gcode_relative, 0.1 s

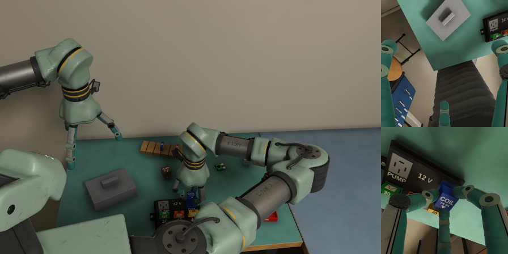R 373 -361 67, 0 0 -100, -17 -98 0, 24, tips 0 -17 145, 20 11 146, -18 10 147. L 445 -86 293, 0 0 -100, 0 -100 0, 142, tips 0 82 147, 71 -41 147, -71 -41 147. Camera -220 -122 903, 71 -26 -66, -30 -95 6

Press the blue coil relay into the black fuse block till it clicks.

T1 G91 G1 X-0.1 Y0.1 Z-1.0 A-0.3 B0.2 C0.0 S9.2
